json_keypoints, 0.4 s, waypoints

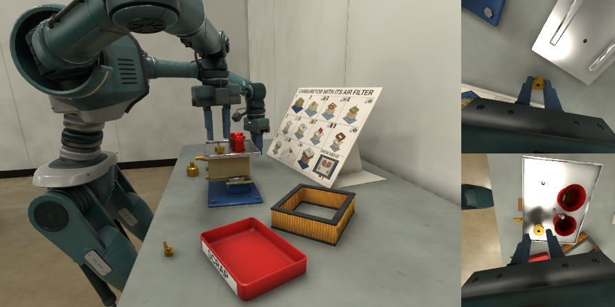R 357 -161 174, -1 0 -100, 95 31 -1, 31. L 499 105 55, 1 -1 -100, -31 95 -1, 22. Base. Camera 342 -826 295, 6 97 -25, 100 -8 -5
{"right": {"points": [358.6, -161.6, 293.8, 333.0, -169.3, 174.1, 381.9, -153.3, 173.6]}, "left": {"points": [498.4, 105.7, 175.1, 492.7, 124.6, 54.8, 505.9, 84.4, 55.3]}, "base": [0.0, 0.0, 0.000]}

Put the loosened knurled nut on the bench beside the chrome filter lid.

{"right": {"points": [358.9, -161.0, 291.9, 333.2, -168.7, 172.1, 382.2, -152.6, 171.6]}, "left": {"points": [507.4, 115.6, 140.3, 503.9, 131.1, 20.2, 512.9, 99.1, 20.4]}}
